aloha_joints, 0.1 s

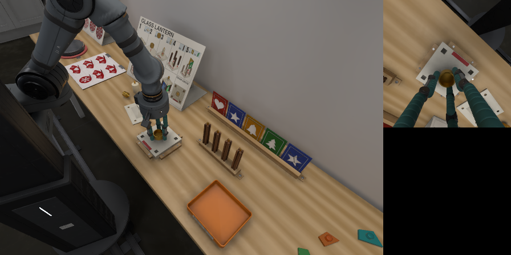R joints 92 17 31 124 -7 29 -128, -44 -448 843, 0 1 -100, -20 98 1, 41. Torso joints 730. Base. Camera -571 -370 1490, 60 -25 -76, -36 -93 2
[1.603, 0.295, 0.546, 2.161, -0.129, 0.509, -2.229, 0.32, 0.730, 0.000, 0.000, 0.000]

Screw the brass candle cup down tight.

[1.598, 0.303, 0.547, 2.160, -0.129, 0.510, -2.198, 0.02, 0.730, 0.000, 0.000, 0.000]
